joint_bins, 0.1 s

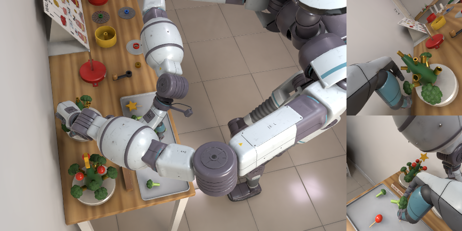R joints 109 29 -100 117 47 -66 84, 630 104 134, -7 12 -99, 95 30 -3, 23, tips 22 27 153, 22 87 155, 9 55 79. L joints 110 22 -104 69 106 -25 -34, 918 -58 108, 28 -9 -96, -37 91 -19, 37, tips 21 -19 153, 21 -96 155, 9 -55 87. Torso joints 468. Base. Camera 788 673 1279, -20 -49 -85, -96 26 8

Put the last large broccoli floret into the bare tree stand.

130 130 129 131 129 112 145 17 128 128 128 128 128 128 128 128 128 131 133 127 134 127 128 130 71 128 125 128 128 130 128 128 129 129 128 128 128 128
